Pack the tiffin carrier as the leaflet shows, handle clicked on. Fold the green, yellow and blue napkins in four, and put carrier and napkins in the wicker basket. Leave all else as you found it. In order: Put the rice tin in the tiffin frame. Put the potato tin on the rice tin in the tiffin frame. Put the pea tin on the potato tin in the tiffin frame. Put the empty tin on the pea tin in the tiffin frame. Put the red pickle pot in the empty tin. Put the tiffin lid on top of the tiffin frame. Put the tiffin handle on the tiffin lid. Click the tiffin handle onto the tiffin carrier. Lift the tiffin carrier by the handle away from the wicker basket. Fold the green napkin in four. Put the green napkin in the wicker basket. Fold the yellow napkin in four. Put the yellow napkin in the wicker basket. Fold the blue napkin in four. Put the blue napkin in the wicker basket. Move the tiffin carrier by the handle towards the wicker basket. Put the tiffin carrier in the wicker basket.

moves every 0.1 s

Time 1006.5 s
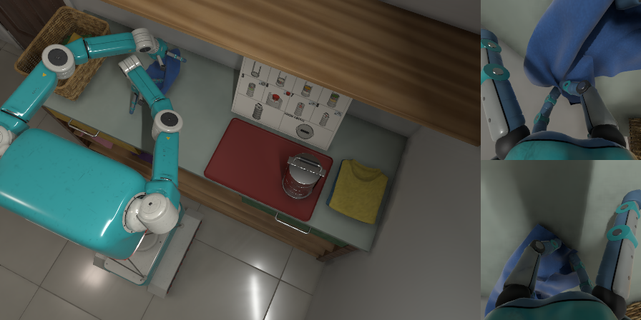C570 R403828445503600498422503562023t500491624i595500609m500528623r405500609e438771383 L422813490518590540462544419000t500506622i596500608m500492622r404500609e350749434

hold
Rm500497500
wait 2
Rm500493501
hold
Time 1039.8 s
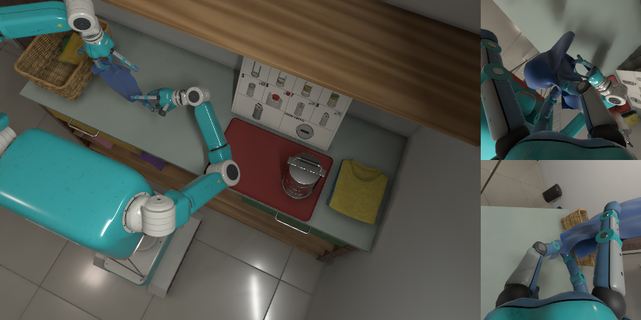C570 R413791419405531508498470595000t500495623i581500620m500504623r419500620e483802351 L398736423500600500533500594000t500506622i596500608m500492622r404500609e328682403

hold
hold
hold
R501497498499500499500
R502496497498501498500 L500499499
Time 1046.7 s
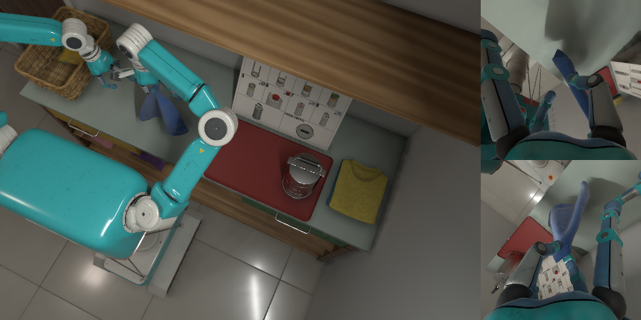C570 R435735399500600499541501591000t500495623i581500620m500503623r419500620e485708354 L395761424528595490533500594028t500521623i596500608m500479623r404500609e313690415

Re499494496 L495503498498499492500
R500499500 L495503498497499491500
R500499500e499493495 L495504498497500491500
R500499500e498493495 L495505498497500490500
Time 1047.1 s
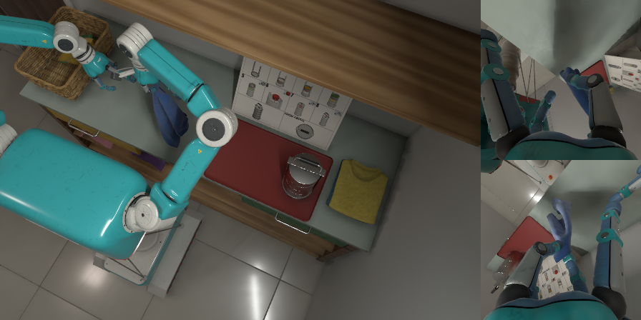C570 R435735399500600499541501591000t500495623i581500620m500503623r419500620e485706353 L394763423540590486533500595028t500521623i596500608m500479623r404500609e305693417

R500498500e498494496 L494505497497499490500
L494504497497499490500
R501498500 L495504498497499490500
L495504498496499490500
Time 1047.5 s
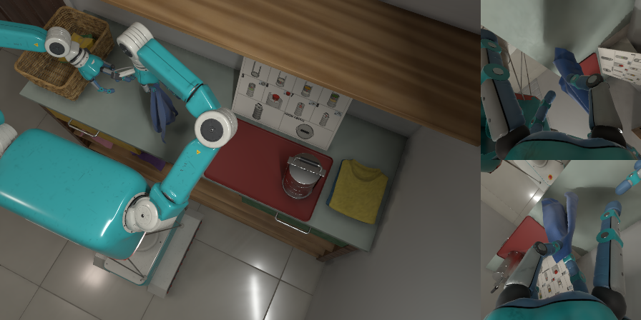C570 R435735400500600499541501591000t500495623i582500620m500503623r418500620e484704352 L392765422554582483531500595028t500521623i596500608m500479623r404500609e296698420

R500499501501501499500 L495505498496499490500
L496506497497499490500
R500498500500500500500 L498508496497500490500
L499509496497500490500
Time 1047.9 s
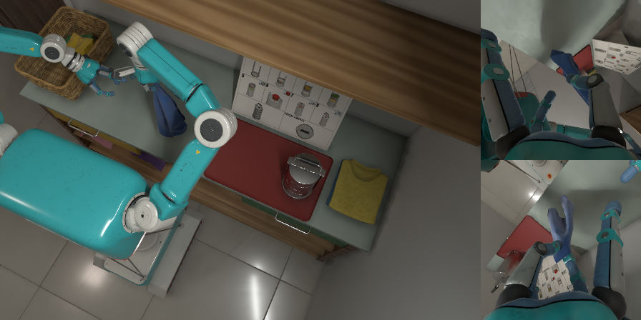C570 R436735400500600500542500591000t500495623i582500620m500503623r418500620e484704352 L391768421566572479530500595028t500521623i596500608m500479623r404500609e289704423

R500499500 L500510496497499490500
L500510496497499489500
R500499500 L500510495497500489500
L500511495497500490500
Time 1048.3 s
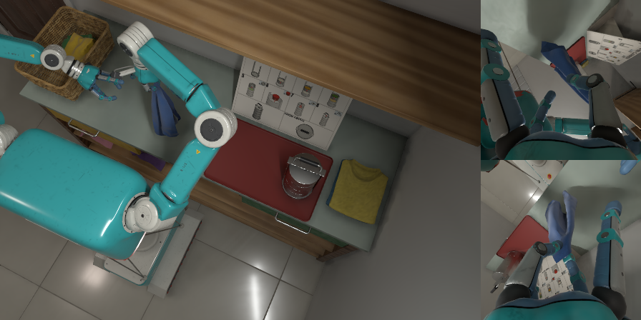C570 R436735401500600500542500591000t500495623i582500620m500503623r418500620e484705352 L391773420576560476530500595028t500521623i596500608m500479623r404500609e284713427

L500511496497500490500
R500498500 L501510495497500490500
L501510495497499490500
L500509496498499491500
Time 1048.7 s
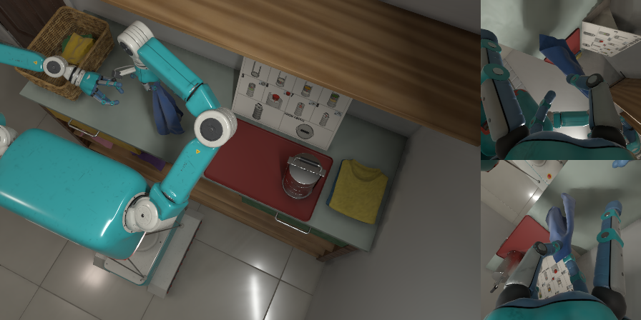C570 R436735401500600500542500591000t500495623i582500619m500503623r418500620e484705352 L392778418584547474529500596028t500521623i596500608m500479623r404500609e280725431

R500499499 L500507497498500492500
L500505497498500494500
L500503498499499496500
hold
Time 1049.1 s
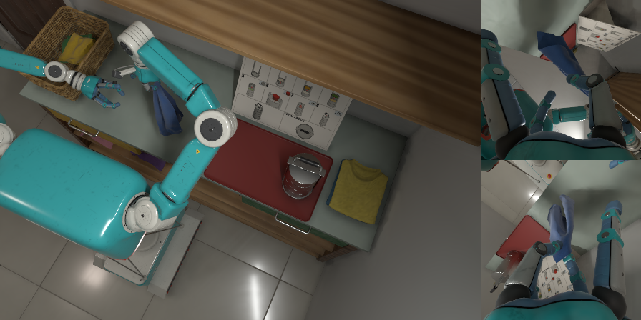C570 R436735401500600500542500591000t500495623i582500619m500503623r418500619e484705352 L392780417588540474528500596028t500521623i596500608m500479623r404500609e277735432

hold
hold
hold
hold
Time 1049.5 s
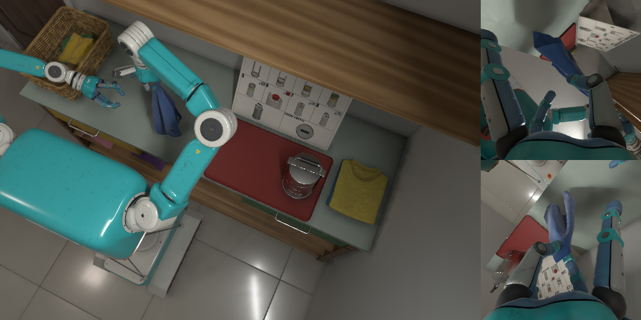C570 R436735401500600500542500591000t500495623i582500619m500503623r418500619e484705352 L392780417588540474528500596028t500521623i596500608m500479623r404500609e277735432

hold
hold
hold
hold
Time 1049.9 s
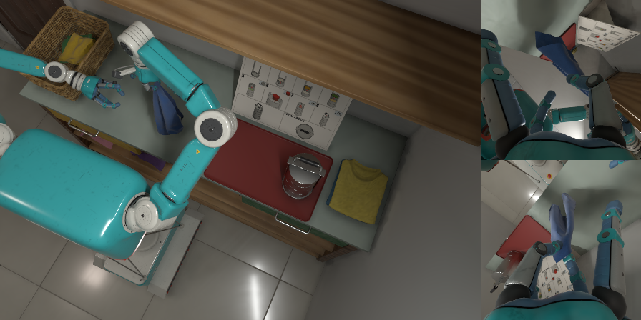C570 R436735401500600500542500591000t500495623i582500619m500503623r418500619e484705352 L392780417588540474528500596028t500521623i596500608m500479623r404500609e277735432

hold
hold
hold
hold
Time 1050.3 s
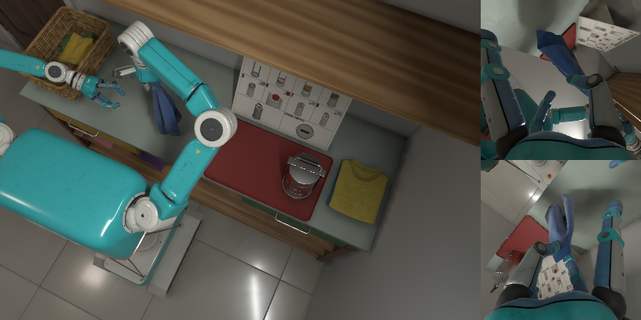C570 R436735401500600500542500591000t500495623i582500619m500503623r418500619e484705352 L392780417588540474528500596028t500521623i596500608m500479623r404500609e277735432

hold
hold
hold
hold
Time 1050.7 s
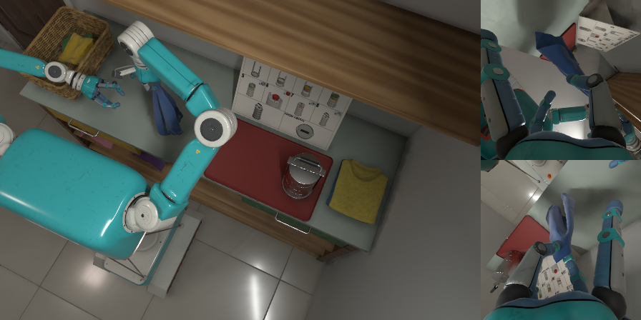C570 R436735401500600500542500591000t500495623i583500619m500503623r417500619e484705352 L392780417588540474528500596028t500521623i596500608m500479623r404500609e277735432

hold
hold
hold
hold
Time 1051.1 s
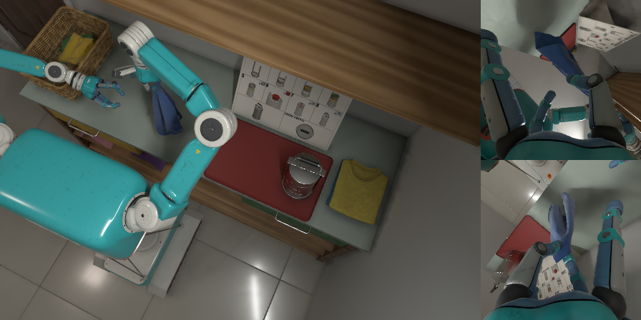C570 R436735401500600500542500591000t500495623i583500619m500503623r417500619e484705352 L392780417588540474528500596028t500521623i596500608m500479623r404500609e277735432

hold
hold
hold
hold
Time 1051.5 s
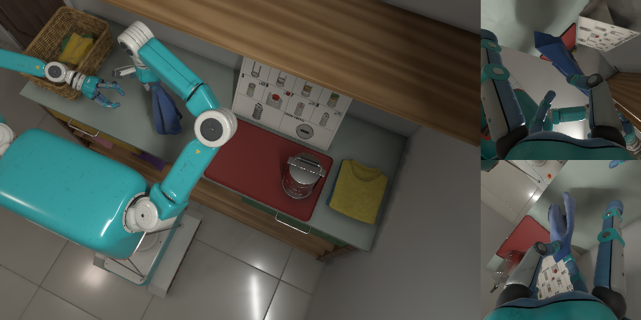C570 R436735401500600500542500591000t500495623i583500619m500503623r417500619e484705352 L392780417588540474528500596028t500521623i596500608m500479623r404500609e277735432

hold
hold
hold
hold
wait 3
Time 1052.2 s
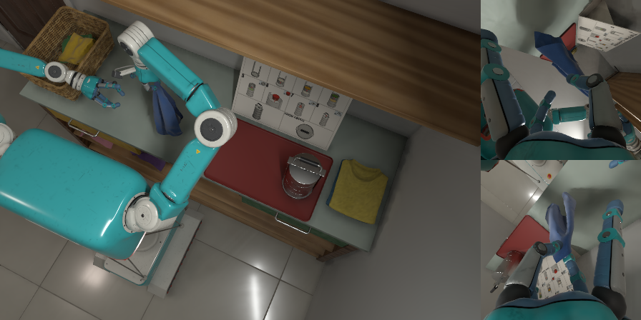C570 R436735401500600500542500591000t500495623i583500619m500503623r417500619e484705352 L392780417588540474528500596028t500521623i596500608m500479623r404500609e277735432

hold
hold
hold
hold
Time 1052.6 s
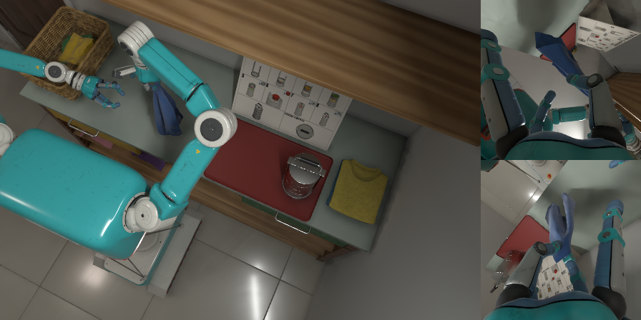C570 R436735401500600500542500591000t500495623i583500619m500503623r417500619e484705352 L392780417588540474528500596028t500521623i596500608m500479623r404500609e277735432

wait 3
R500499499500498500500 L500500499
R500499499500496500500 L501500499
R500499499500493500500e499497498 L501500499499500500500
R499498499500491499500e498493495 L502499499
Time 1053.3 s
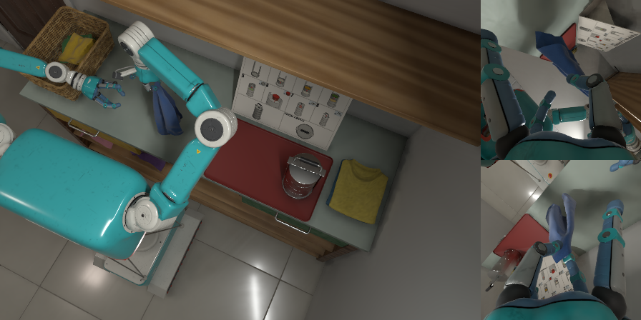C570 R436735401500600500536500593000t500495623i583500619m500503623r417500619e484704352 L392780417588540474528501596028t500521623i596500608m500479623r404500609e277735432

R499498499500490499500 L502499499498500500500
R499498499500489500500 L502500500498499500500
R500499499500488500500 L503501500
R500499499500488500500 L503500499499499500500
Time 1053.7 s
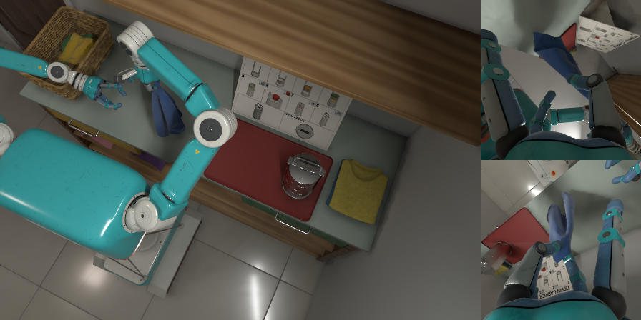C570 R436735401500600500521500598000t500495623i583500619m500503623r417500619e484704352 L394781417588540473528503596028t500521623i596500608m500479623r404500609e278736433

R499499499500488500500 L502500499
R499498499500488500500 L502500499499499500500
R499499499500489500500e500500500 L503500499498499499500
R500499498500489500500e499496497 L503500499
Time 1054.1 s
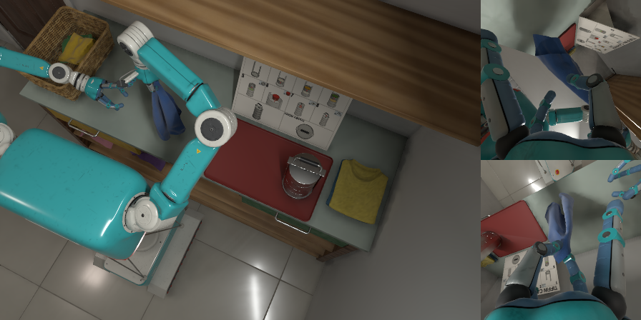C570 R436735401500600500503500600000t500495623i583500619m500503623r417500619e484705352 L395781417588539474526505596028t500521623i596500608m500479623r404500609e279737434

R500498498500488500500e498494495 L502500500499500500500
R499498499500488500500 L502499499499499500500
R500499499500488500500t500526479 L503500499499499500500
R499499499500488500500 L503500499498499500500
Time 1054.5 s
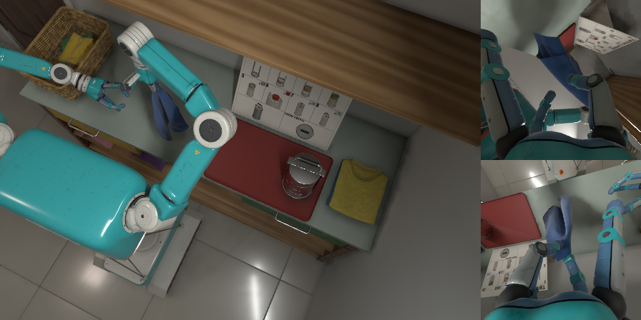C570 R436735401500600500485500599000t500495623i583500619m500503623r417500619e484704351 L396782417589538474526506596028t500521623i596500608m500479623r404500609e280738435

R499499499500488500500 L503500500
R499498499500489500500 L503500499499499500500
R500498499500489500500 L502500499499499500500
R500499499500488499500e500500500 L502500499
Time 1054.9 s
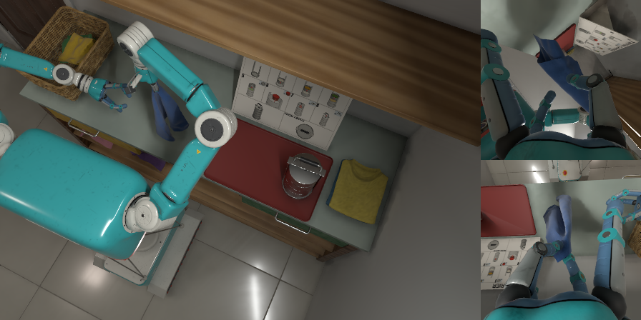C570 R436735401500600500468500595000t500495623i583500619m500503623r417500619e484705352 L397783417589538474524509597028t500521623i596500608m500479623r404500609e282738435

R499499498500488499500e499496497 L503500500499500500500
R499498498500488500500e499494495 L503500500498499500500
R500498499500488500500 L502500499
R500499499500488500500 L502500499499499500500
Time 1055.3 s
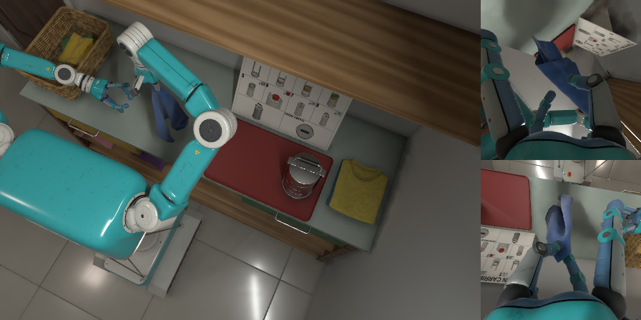C570 R436735400500600500451500587000t500495623i583500619m500503623r417500619e484704351 L399783417589537474523511597028t500521623i596500608m500479623r404500609e283739436

R499499499500488500500 L503500499498500500500
R499499499500488500500 L503500499
R499499499500489500500 L502500499499499500500
R500499498500489500500e501500500 L502500499
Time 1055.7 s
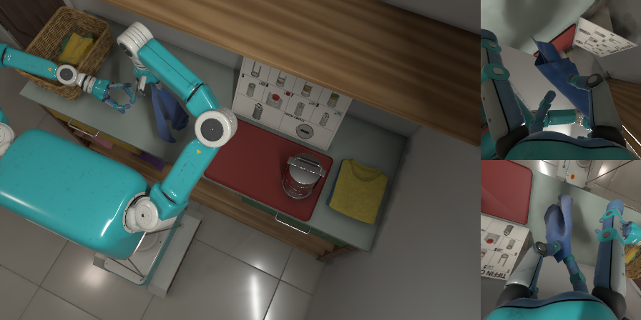C570 R435735400500600500437500578000t500495623i583500619m500503623r417500619e484705352 L400784417589537474523513597028t500521623i596500608m500479623r404500609e284740437

R500498498500488500500e500496497 L503500499498499499500
R500498499500488500500e499493495 L503500499
R499499499500488500500 L503500499499499500500
R499499499500488500500 L503500500499499500500
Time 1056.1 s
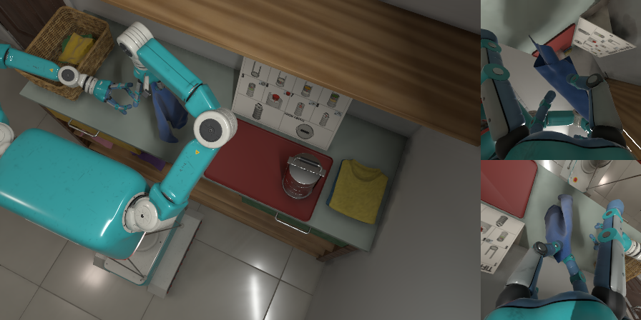C570 R435735400500600500424500565000t500495623i583500619m500503623r417500619e484703351 L401784417590535475521515597028t500521623i596500608m500479623r404500609e285741437

R500499499500488500500 L504500499498499500500
R499498499500488500500 L504500499
R499498498500489500500 L504500499499500500500
R500499498500489499500 L504501499499500500500
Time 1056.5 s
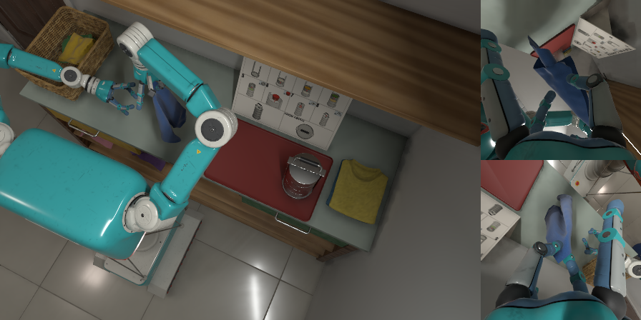C570 R435735400499600500414500551000t500495623i583500619m500503623r417500619e484705352 L403785417590535475521517596028t500521623i596500608m500479623r404500609e287742438

R499499499500488499500 L503501499498499500500
R499499499500488500500e499497497 L503500499
R499498498500488500500e499493493 L504500499499499500500
R500498498500488500500 L504500499499499500500
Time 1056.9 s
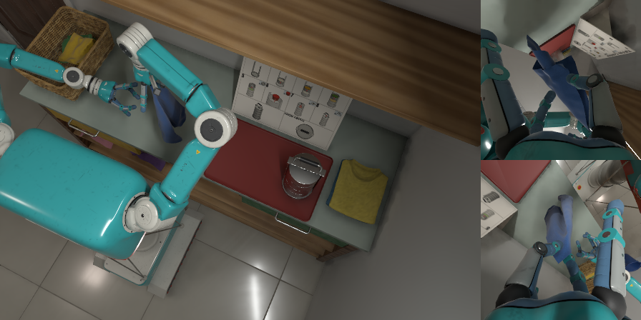C570 R435735400500600500406500534000t500495623i583500619m500503623r417500619e484704351 L405785417590534475519519596028t500521623i596500608m500479623r404500609e289743439

R499499499500488500500 L504500499
R499499499500488500500 L504500499498500500500
R500498499500489500500 L504500499498499499500
R500499498500489500500 L503500499
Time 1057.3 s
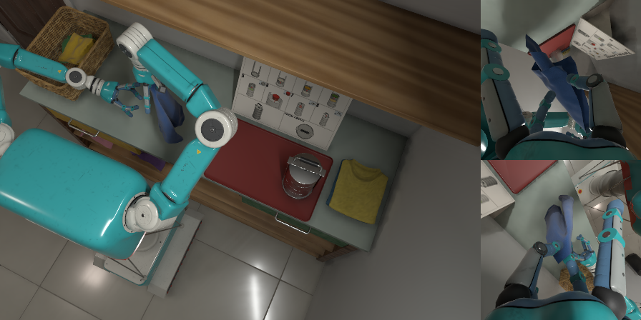C570 R435735400500600500402500517000t500495623i583500619m500503623r417500619e484705352 L407786417591533475519522596028t500521623i596500608m500479623r404500609e291744440

R499499498500488500500e500499499 L504500499499500500500
R499498499500488500500 L504500499498500500500
R500498499501488500500e499494495 L504500498498499500500
R499499499500488500500 L504500499
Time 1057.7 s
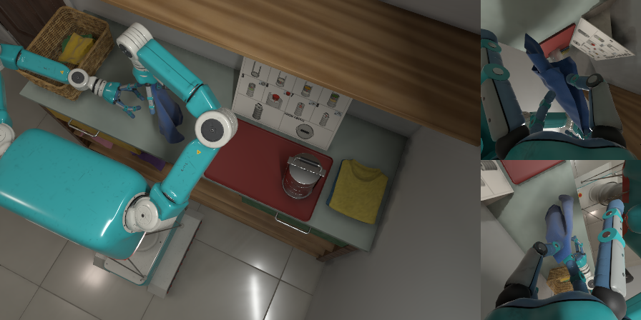C570 R435735400500600500400500499000t500495623i583500619m500503623r417500619e484704351 L409787417591533475518524595028t500521623i596500608m500479623r404500609e292745440

R499498498500488500500 L504500499499499500500
R499499498500488500500 L504500499
R500499499500489500500 L503500499499499500500
R500499499500489500500 L503500499498499500500
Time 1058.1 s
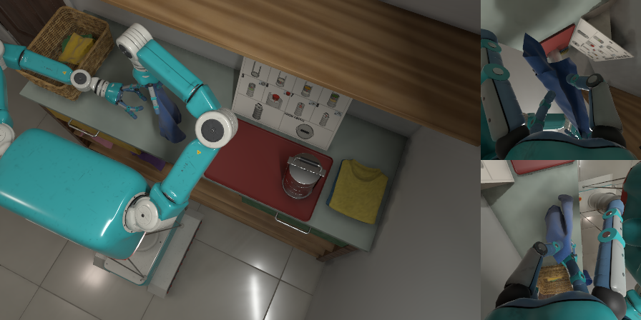C570 R435735399500600500402500482000t500495623i583500619m500503623r417500619e485705352 L410787417591532475517525595028t500521623i596500608m500479623r404500609e294746441

R499499499500488500500 L504501499
R499499498500488499500e500500500 L504501499499500499500
R500498498500488499500e499495497 L504500499499499499500
R499498498500488500500e499494495 L503500499499499500500
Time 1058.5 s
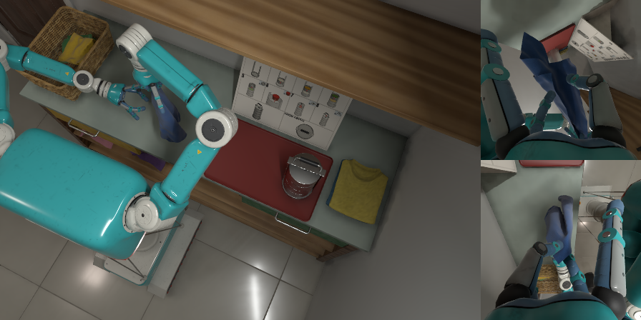C570 R435735399500600500407500464000t500495623i583500619m500503623r417500619e484705352 L412788417592531475516528595028t500521623i596500608m500479623r404500609e296748441

R499498499500490500500 L503500499499500500500
R500499499500492500500 L503500499499500500500
R499499499500494500500 L502499499499499500500
R500499499500496500500 L501499499
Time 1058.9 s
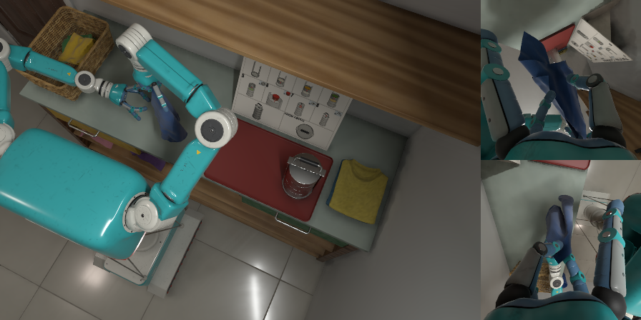C570 R435735399500600500412500453000t500495623i583500619m500503623r417500619e484704351 L414788417592531476515529594028t500521623i596500608m500479623r404500609e297749442

hold
R499498499500499500500
hold
hold
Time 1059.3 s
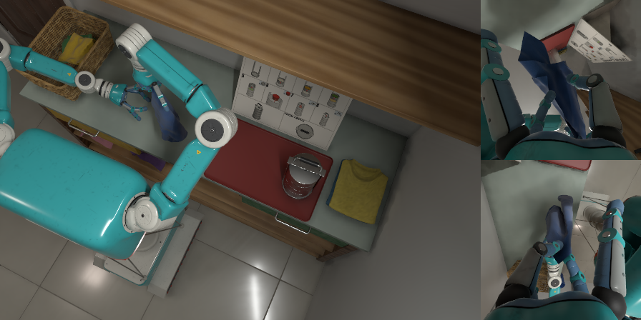C570 R435735399500600500413500451000t500495623i583500619m500503623r417500619e484704352 L414789417592531476515529594028t500521623i596500608m500479623r404500609e297749442

R500499499
hold
hold
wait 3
L502499499500501500500
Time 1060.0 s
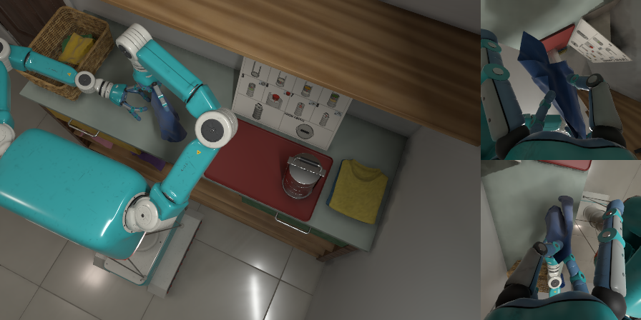C570 R435735399500600500413500451000t500495623i583500619m500503623r417500619e484705352 L414789417592531476515529594028t500521623i596500608m500479623r404500609e297749442

L504499500
L506499501500502500500
L508499501501502500500
L510500501501502500500
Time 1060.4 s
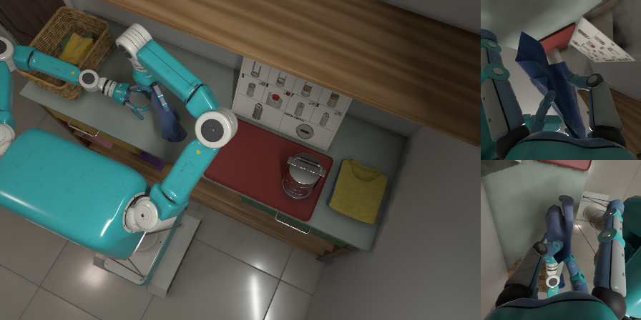C570 R435735399500600500413500451000t500495623i583500619m500503623r417500619e484705352 L417789417591531473518529594028t500521623i596500608m500479623r404500609e300749442

L511500501501503499500
L511500502501503499500
L511500501501503500500
L511499501501503500500
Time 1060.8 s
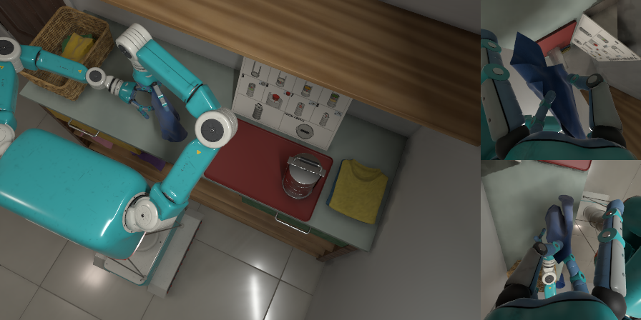C570 R435735399500600500413500451000t500495623i583500619m500503623r417500619e484705352 L422789418590531469522527594028t500521623i596500608m500479623r404500609e305751443

L511499501501503500500
L509500501
L508500501500502500500
L506499500
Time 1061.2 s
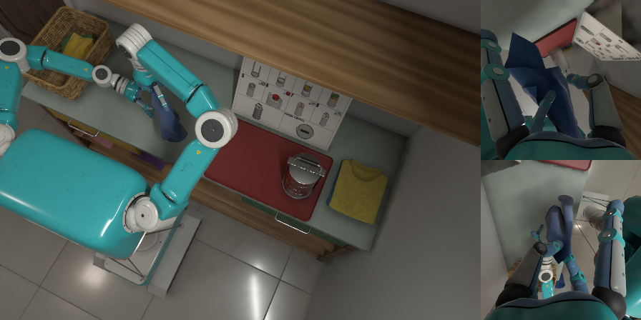C570 R435735399500600500413500451000t500495623i583500619m500503623r417500619e484705352 L426790418589531466526527593028t500521623i596500608m500479623r404500609e309753443

L504499500501501499500
hold
L500499500500500500500
hold
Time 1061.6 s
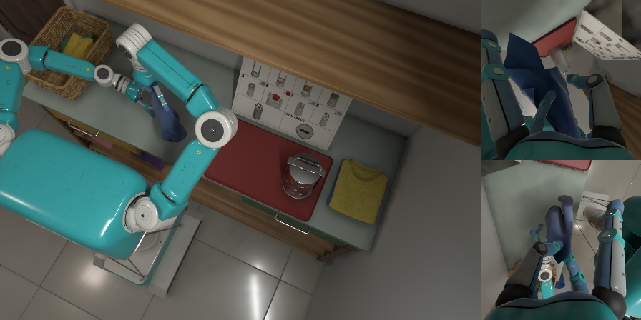C570 R435735399500600500413500451000t500495623i583500619m500503623r417500619e484705352 L427790419589531466526526593028t500521623i596500608m500479623r404500609e310754443

hold
hold
L501499498
L502500498
L504500498
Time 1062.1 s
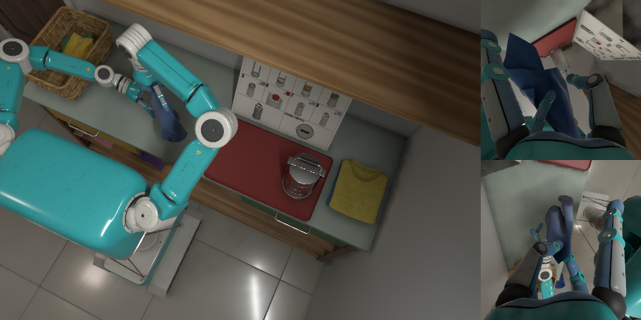C570 R435735399500600500413500451000t500495623i583500619m500503623r417500619e484705352 L427790418589531466526527593028t500521623i596500608m500479623r404500609e310754443

L505501497
L507501496
L507501497
L508501497
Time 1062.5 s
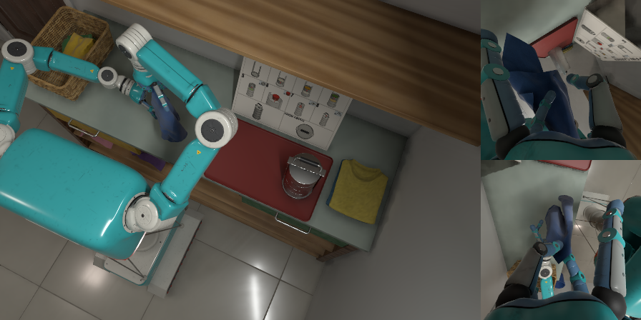C570 R435735399500600500413500451000t500495623i583500619m500503623r417500619e484705352 L430791417589531466526527593028t500521623i596500608m500479623r404500609e314754444

L508501497
L507501496
L507501496
L506501497
